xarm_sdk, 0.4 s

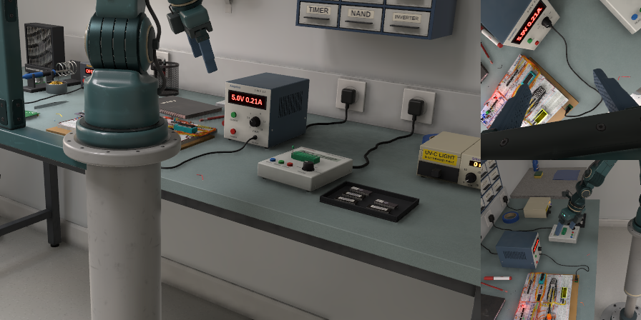R 377 138 221, 40 -6 -92, -55 -82 -19, 84. Camera -664 -669 426, 79 53 -31, 57 -82 4
arm.set_servo_cartesian([376.9, 138.2, 221.0, -168.5, -20.8, -38.1])
arm.set_gripper_position(650)

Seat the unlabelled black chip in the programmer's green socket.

arm.set_servo_cartesian([419.7, 204.8, 175.8, -169.2, -10.5, -52.9])
arm.set_gripper_position(390)
